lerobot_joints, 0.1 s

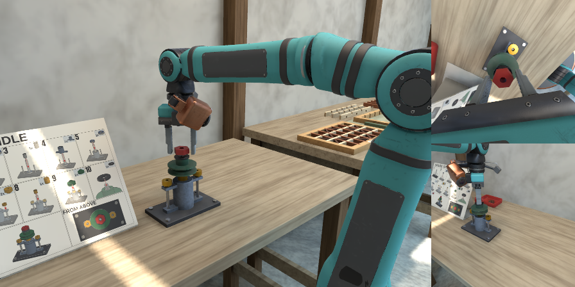R joints -16 -15 110 0 85 -126, 481 120 182, 0 1 -100, -62 -79 0, 52. Base. Camera -325 541 489, 80 -52 -31, -55 -84 0
{"j1.pos": -15.8, "j2.pos": -15.4, "j3.pos": 110.1, "j4.pos": 0.3, "j5.pos": 85.2, "j6.pos": -126.1, "grip.pos": 48, "forward.pos": 0.0, "left.pos": 0.0, "turn_left.pos": 0.0}

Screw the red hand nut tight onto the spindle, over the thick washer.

{"j1.pos": -15.8, "j2.pos": -15.2, "j3.pos": 109.9, "j4.pos": 0.3, "j5.pos": 85.3, "j6.pos": -149.8, "grip.pos": 48, "forward.pos": -0.1, "left.pos": 0.1, "turn_left.pos": 0.0}
